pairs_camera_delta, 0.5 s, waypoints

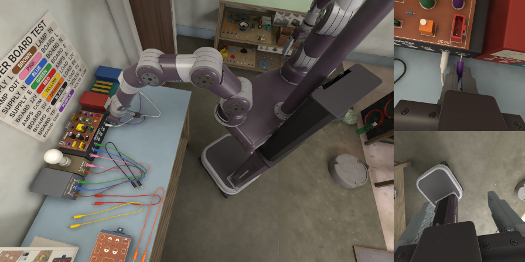R 508 -423 948, -3 44 90, 97 -20 13, 94. L -427 -56 928, -51 29 81, 20 -88 44, 11. Base. Camera 872, 4 -44 -90

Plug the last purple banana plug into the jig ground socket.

R: position x=+1 y=+0 z=+0 | L: position x=-13 y=-3 z=+0 rotation rx=+0.3 ry=-0.3 rz=+0.2 grip=-11 | base forward=+0 left=+0 turn_left=+0.0
